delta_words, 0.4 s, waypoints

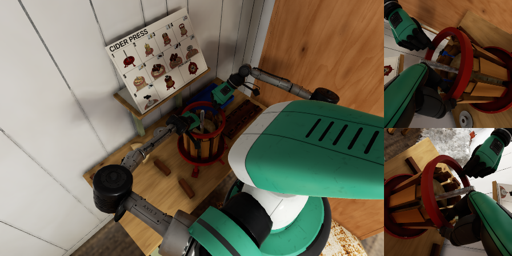R 109 853 769, -24 94 24, -71 1 -71, 0, tips 15 36 124, 16 56 125, 6 45 62, -10 42 56, -22 41 51. L -25 858 632, -24 94 26, -71 1 -70, 0, tips 15 -36 124, 16 -56 125, 7 -45 63, -11 -43 56, -22 -42 51. Base. Camera 1168, -1 80 60, 100 1 0

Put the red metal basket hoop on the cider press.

R left 4 down 16 away 1 tipnear 1t504521492i503482493m500500500r500501500l501500500 L left 3 down 14 away 2 tipnear 1t502479492i504519492m500500500r500500500l501500500 B500500500
